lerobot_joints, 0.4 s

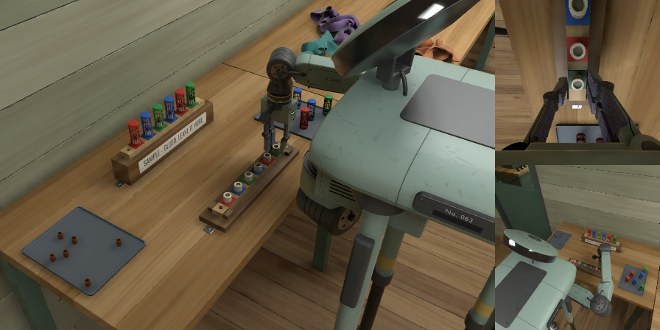R joints 109 103 -73 127 -69 95 -68, 491 -239 63, 0 0 -100, 100 0 0, 31. Torso joints 553. Base. Camera -26 730 882, 41 -65 -63, -84 -54 1
{"j1.pos": 108.6, "j2.pos": 103.1, "j3.pos": -72.8, "j4.pos": 127.3, "j5.pos": -69.1, "j6.pos": 95.2, "j7.pos": -68.3, "grip.pos": 26, "t1.pos": 553.2, "forward.pos": 0.0, "left.pos": 0.0, "turn_left.pos": 0.0}

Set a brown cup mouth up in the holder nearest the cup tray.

{"j1.pos": 106.2, "j2.pos": 105.8, "j3.pos": -69.1, "j4.pos": 127.0, "j5.pos": -64.7, "j6.pos": 96.3, "j7.pos": -64.8, "grip.pos": 22, "t1.pos": 553.2, "forward.pos": 0.0, "left.pos": -0.1, "turn_left.pos": 0.0}
